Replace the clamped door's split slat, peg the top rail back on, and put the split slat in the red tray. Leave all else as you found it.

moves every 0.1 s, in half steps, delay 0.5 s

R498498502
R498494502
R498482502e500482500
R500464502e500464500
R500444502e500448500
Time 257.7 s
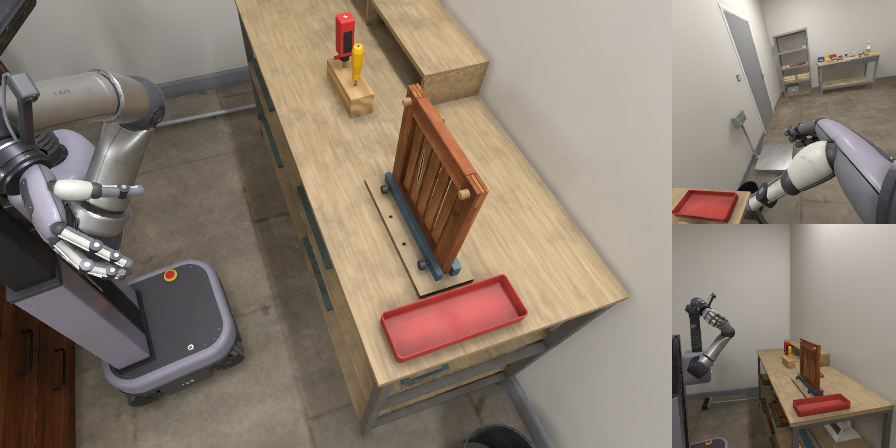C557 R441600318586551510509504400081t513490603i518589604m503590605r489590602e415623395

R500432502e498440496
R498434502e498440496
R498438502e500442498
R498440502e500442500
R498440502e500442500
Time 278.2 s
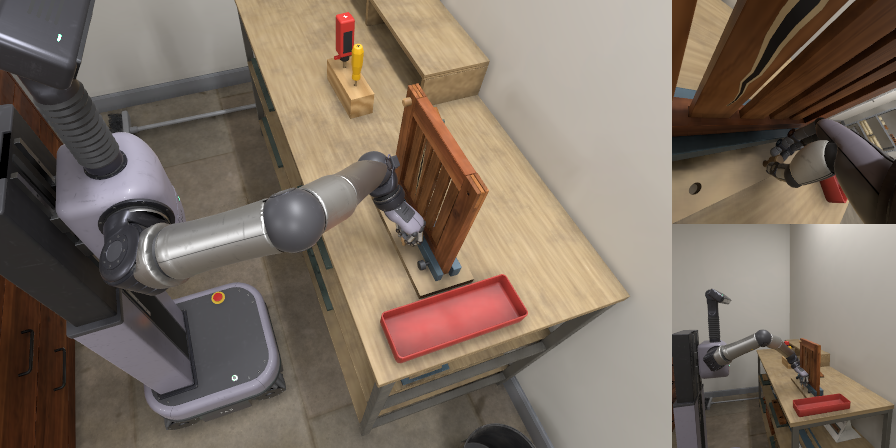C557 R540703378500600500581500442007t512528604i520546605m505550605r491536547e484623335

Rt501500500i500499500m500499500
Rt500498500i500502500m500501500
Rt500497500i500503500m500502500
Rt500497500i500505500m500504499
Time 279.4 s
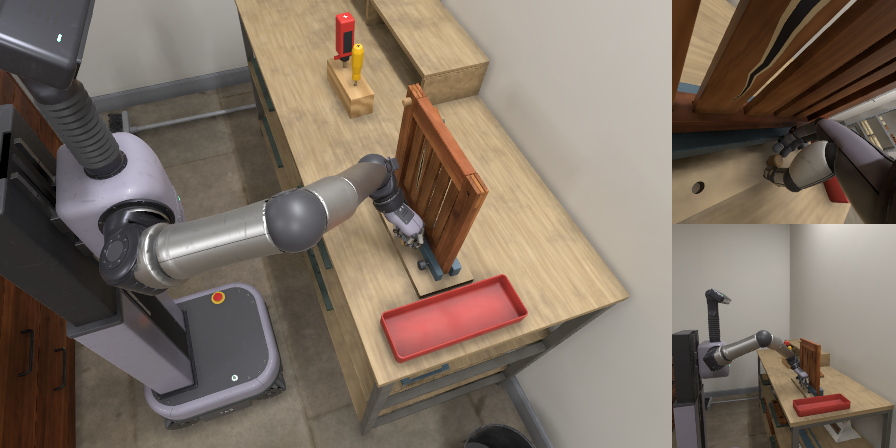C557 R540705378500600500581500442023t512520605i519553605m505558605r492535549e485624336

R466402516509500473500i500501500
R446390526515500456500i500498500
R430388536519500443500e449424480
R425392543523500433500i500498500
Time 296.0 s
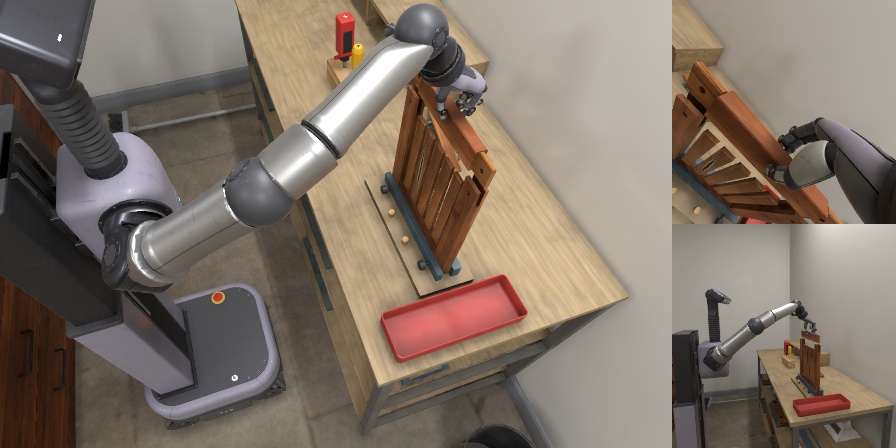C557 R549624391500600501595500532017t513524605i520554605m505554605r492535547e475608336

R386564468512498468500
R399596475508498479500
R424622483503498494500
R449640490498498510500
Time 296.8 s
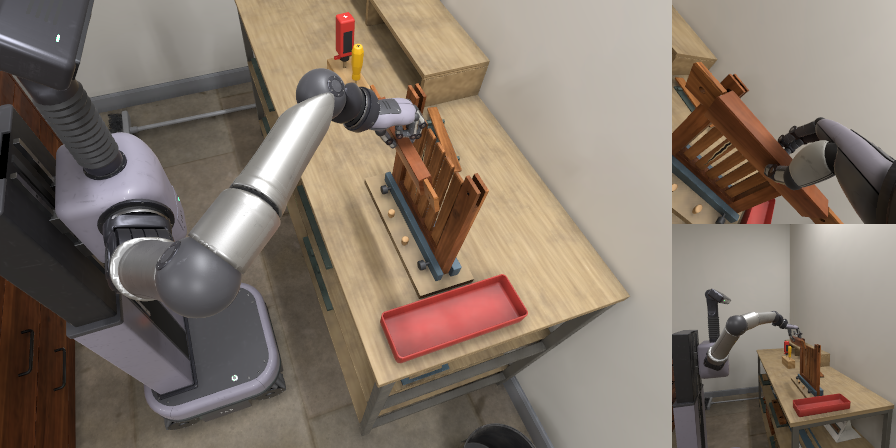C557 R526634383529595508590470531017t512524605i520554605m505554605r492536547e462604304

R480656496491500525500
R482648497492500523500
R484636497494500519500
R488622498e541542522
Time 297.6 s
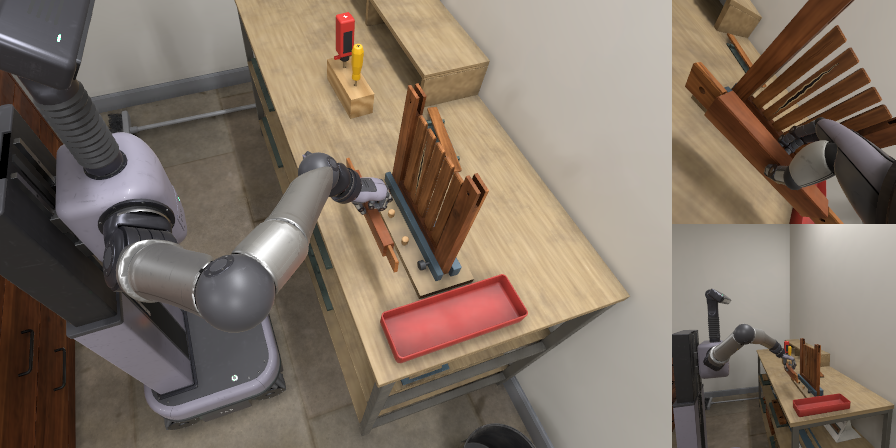C557 R518682381507600502594493532017t512524605i520554605m505554605r492536547e470613304

R498540502
R498526502
hold
R498504502
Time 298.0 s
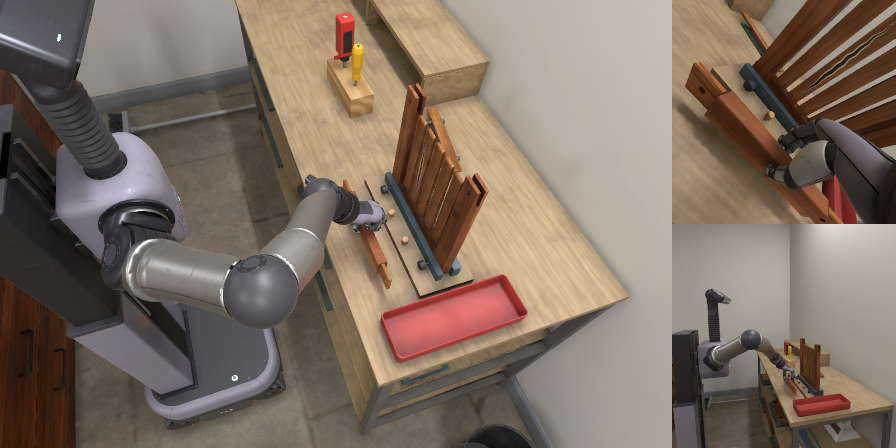C557 R517699380503600501595497532017t512524605i520554605m505554605r492536547e476620307

hold
hold
R498502502498500502500t500509497i499495498m500495498
Rt500501500i500499500m500499500
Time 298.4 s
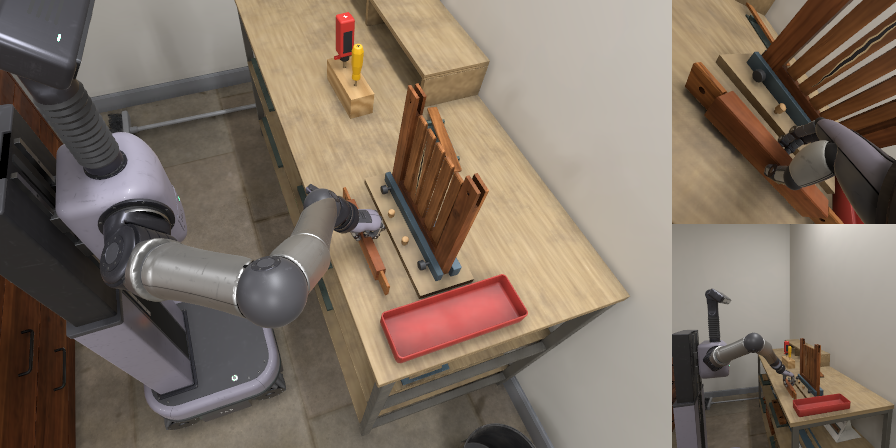C557 R517706380503600501595497533017t512524605i520554605m505554605r492536547e479624308

Rt500499500i500501500m500501500
R498500500500500500500t500497500i500503500m500503500
R498500500t500497500i500504500m500504500
Rt500496500i500505500m500505500r500499502
Ri500503500m500503500r500499504
Rr500498505
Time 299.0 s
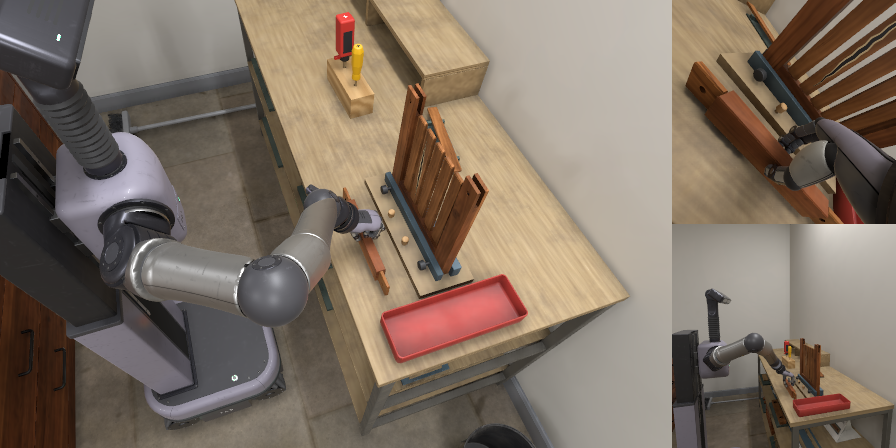C557 R517706380503600500595497533018t512524605i520554605m505554605r492536547e480624309

Rt501500500r500499505
Rr500499505
R498484502
R500456502r500500502
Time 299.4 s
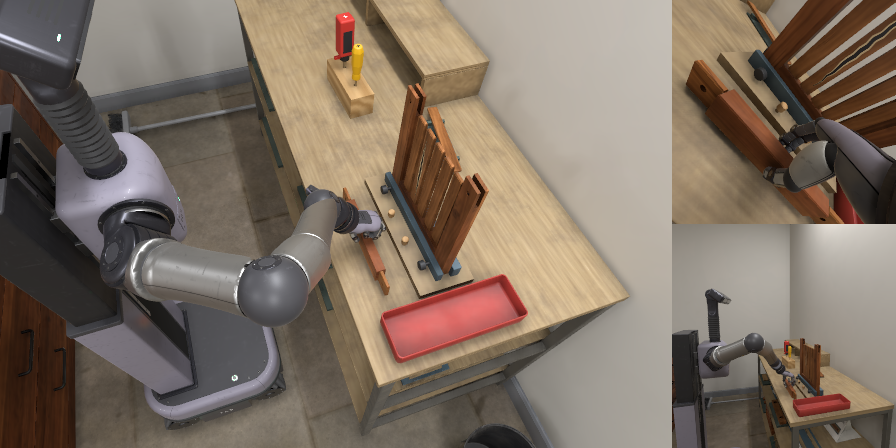C557 R517706380503600500595497533026t512520605i520558606m505558605r492535547e480624309

R501420506500500498500
R506384513502500492500
R508358520504500489500e458448484
R512342523505500487500e456448485
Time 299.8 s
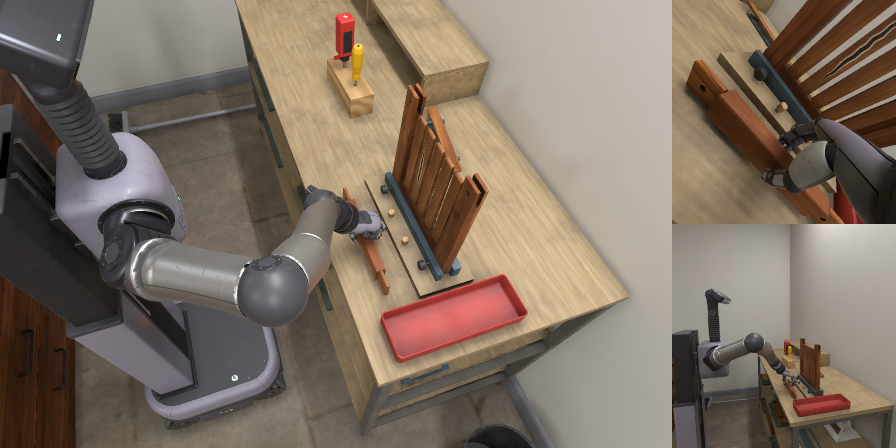C557 R517706380503600501595497533028t513519605i520560605m505560605r492534553e479624309

R514334525505500485500e457452490
R513332527505500485500e460452496
R515332529505500485500
R521336530505500487500
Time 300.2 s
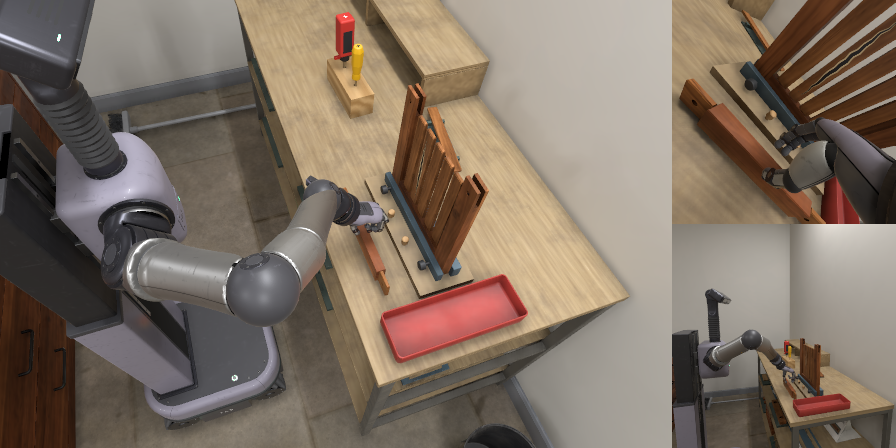C557 R517697381504600501595496532028t513519605i520560605m505560605r492534555e476619307

R534344535
R551360542500500500500
R574384551496502509500
R597416559492502519500
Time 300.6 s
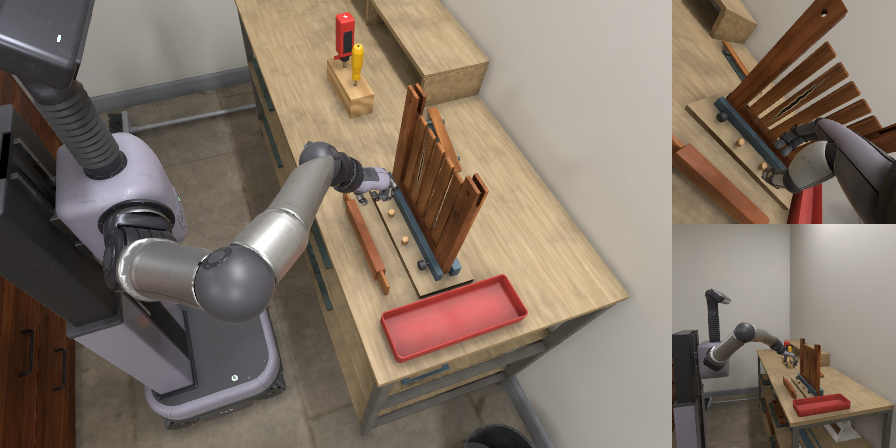C557 R520671384512599504594487532028t513519605i520560605m505560605r492534555e469611306

R603454558491500525500
R592494552493498525500
R570524538494498519500
R541544522
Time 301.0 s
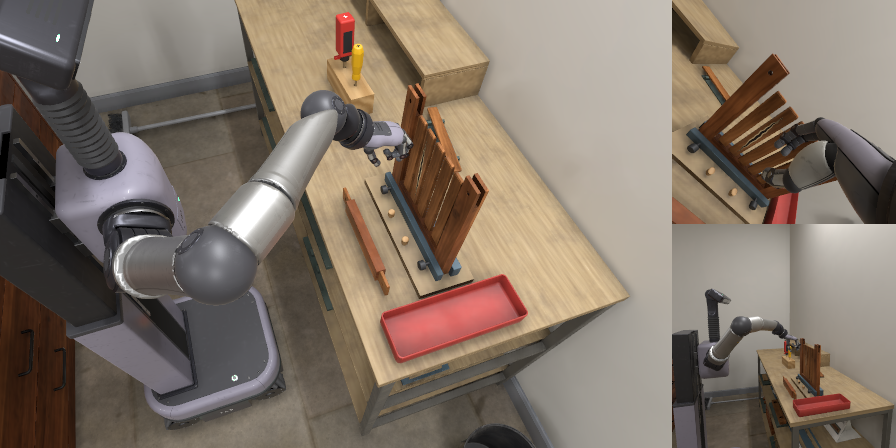C557 R525647389517598505593482532028t513519605i520560605m505560605r492534555e466605310

R519554510
R506558503
R500552500
R498534500
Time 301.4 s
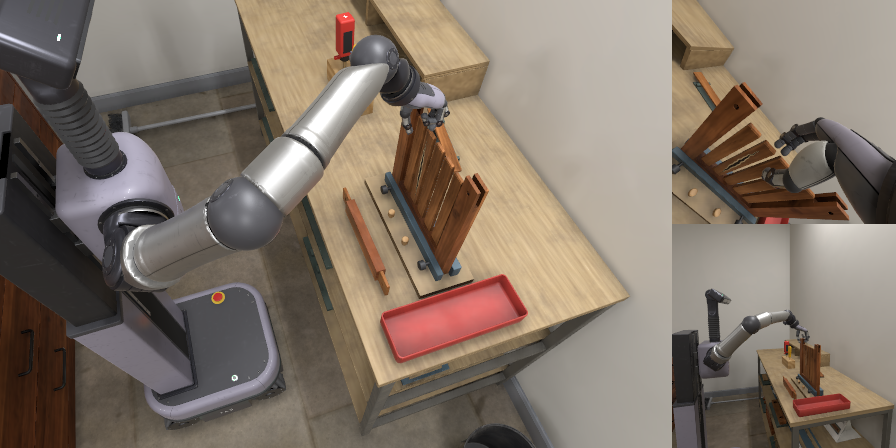C557 R540637398505600501595495532028t513519605i520560605m505560605r492534555e473606328

hold
hold
hold
hold
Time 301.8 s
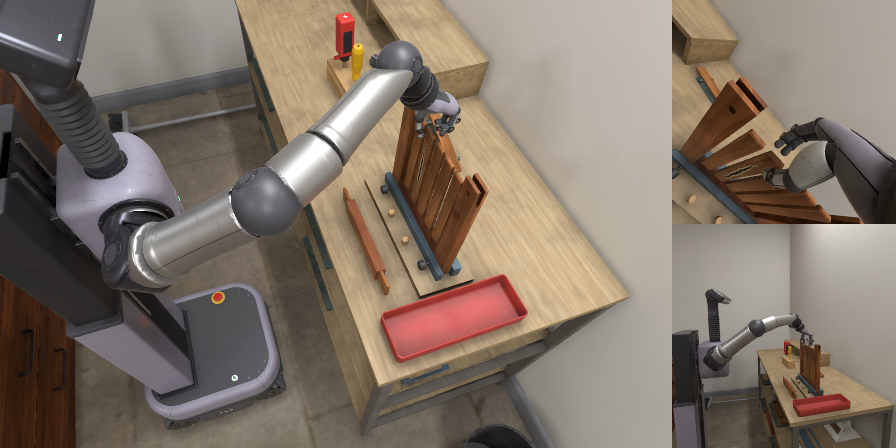C557 R545645400500600499595500532028t513519605i520560605m505560605r492534555e477610334

Rt500506500i500494500m500495500
R498498502
Ri500494500m500495500
Rt500505500i500494500m500495500
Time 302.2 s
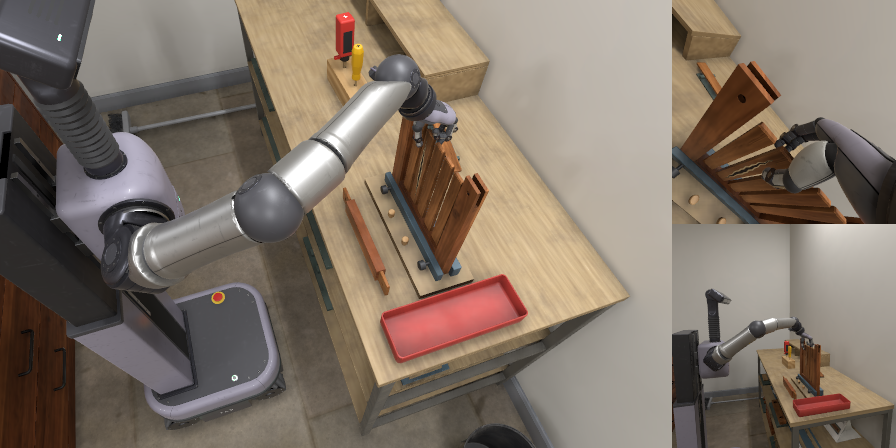C557 R545649400500600499595500532028t513519605i520560605m505560605r492534555e478611332

Rt500505500i500494500m500495500
Rt500505500i500494500m500494500
Rt500505500i500494500m500494500
Rt500505500i500494500m501494500
Rt500501500i499499500m500494500
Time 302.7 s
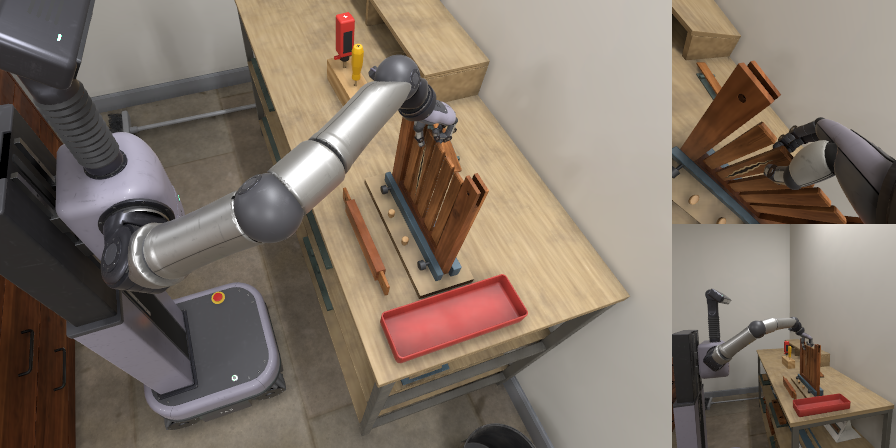C557 R545649400500600499595500532018t513524605i520554606m505555605r492534555e478611332

Rt500504499i499497499m500498499
Rt500510497i499495498m500498498r500500499
Rt501514495i499493498m500497497r500500497
R498494502t501514495i498493497m500495497
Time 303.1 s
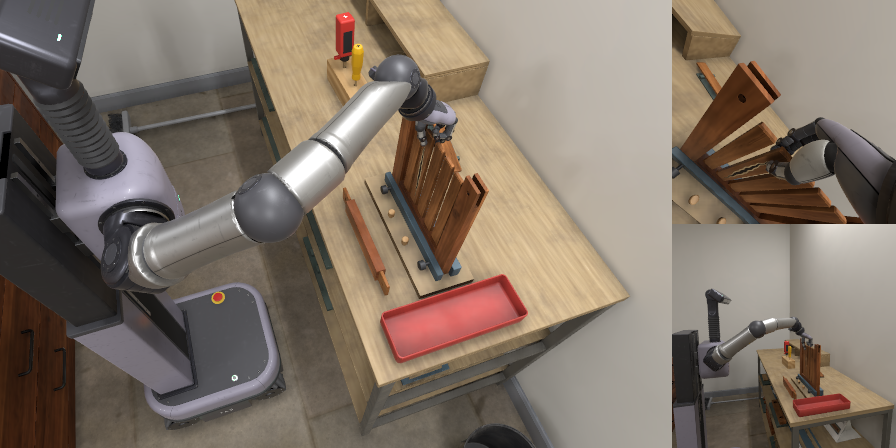C557 R545649400500600499595500532007t513529605i520548606m505549606r492534555e478611332

R498480502
R498466502r500500498
R498454502r500500498
R492448500500500500500
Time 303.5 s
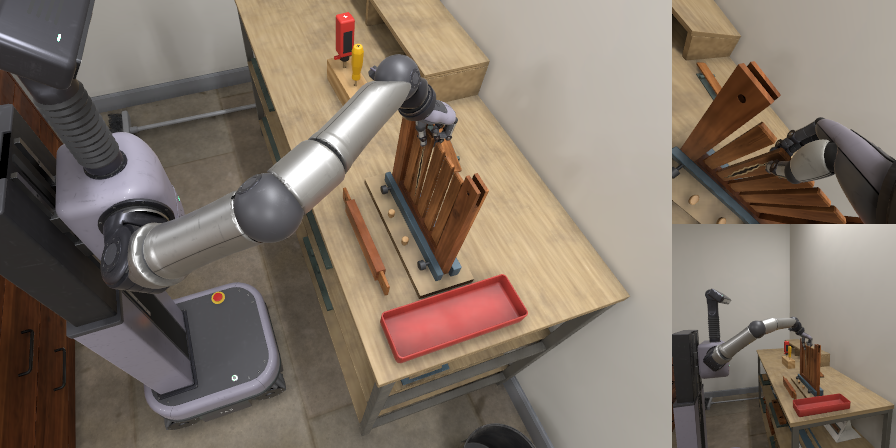C557 R545649400500600499595500532005t513529605i520546606m505547606r492534555e478611332

R484440497r500500498
R465442489
R437452478
R417468456508502502500r500501498
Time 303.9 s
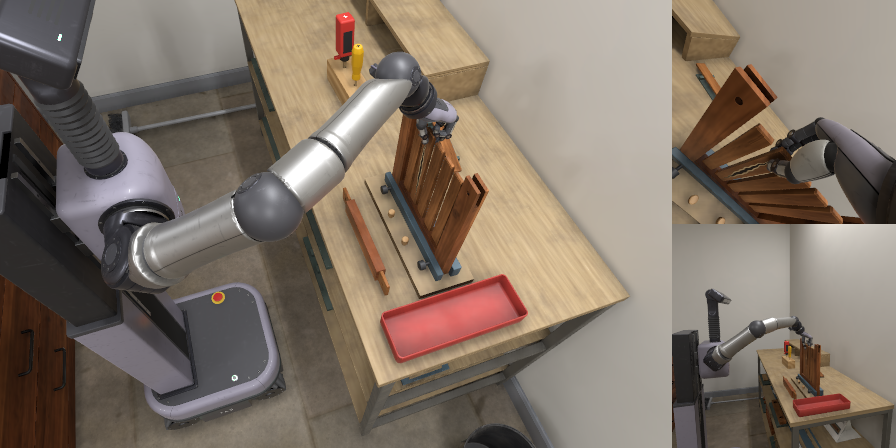C557 R546647400500600499595500532003t513531605i520546606m506547605r492534552e477611333

R415488425521504506500
R431508393539508511500
R456526365552512514500
R480538348560520516500t502512496m499494497r500501499
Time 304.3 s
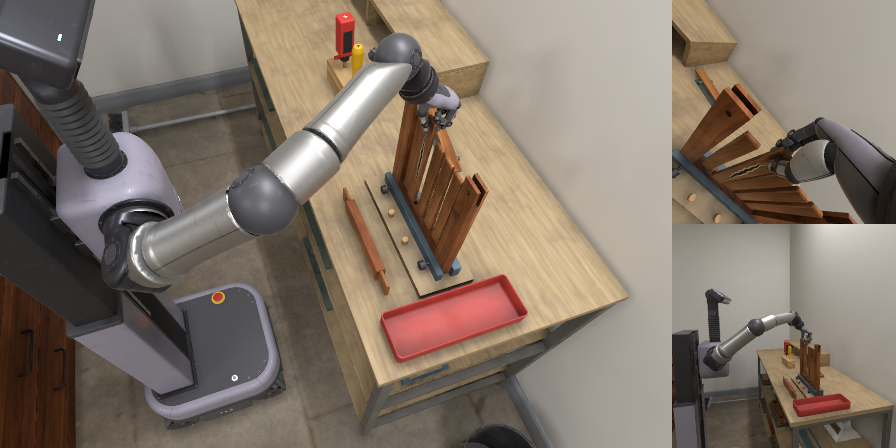C557 R544639400500600499595500532003t513531605i520546606m506547605r492534550e476608333

R492542340559530513500
R496540338551540512500
R495536344541552508500
R497532355529562506500
